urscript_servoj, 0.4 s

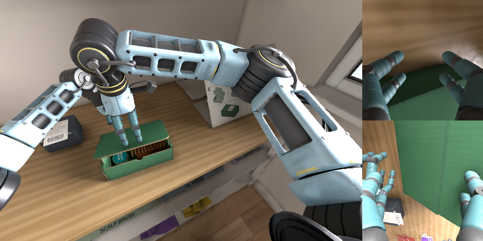R joints 102 16 -82 93 -90 98 77, 471 3 208, 23 0 -97, -97 0 -23, 112, tips 18 -66 131, 19 66 131, -19 65 131, -19 -66 131. L joints 78 11 -66 52 -96 79 -55, 623 13 91, 10 -42 -90, -4 -91 42, 52, tips 19 35 131, 19 -34 131, -19 -34 131, -19 35 131. Torso joints 671. Base. Camera 131 -30 514, 66 -26 -71, -36 -93 0
servoj([1.7882, 0.2746, -1.4288, 1.6209, -1.5772, 1.7120, 1.3403]) # right
rq_move(0) # right
set_thumb([0.018, -0.066, 0.131]) # right
set_index([0.019, 0.066, 0.131]) # right
set_middle([-0.019, 0.065, 0.131]) # right
set_ring([-0.019, -0.066, 0.131]) # right
servoj([1.3636, 0.1968, -1.1552, 0.9072, -1.6767, 1.3864, -0.9609]) # left
rq_move(135) # left
set_thumb([0.019, 0.035, 0.131]) # left
set_index([0.019, -0.034, 0.131]) # left
set_middle([-0.019, -0.034, 0.131]) # left
set_ring([-0.019, 0.035, 0.131]) # left
set_torso([0.671])
set_base([0.000, 0.000, 0.0000])

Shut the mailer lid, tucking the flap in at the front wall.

servoj([1.6435, 0.3161, -1.5200, 1.7596, -1.6343, 1.6130, 1.4373]) # right
set_middle([-0.019, 0.067, 0.131]) # right
servoj([1.3105, 0.2231, -1.1750, 0.9897, -1.6977, 1.3428, -0.9176]) # left
rq_move(134) # left
set_thumb([0.019, 0.034, 0.131]) # left
set_middle([-0.019, -0.035, 0.131]) # left
set_ring([-0.019, 0.035, 0.130]) # left
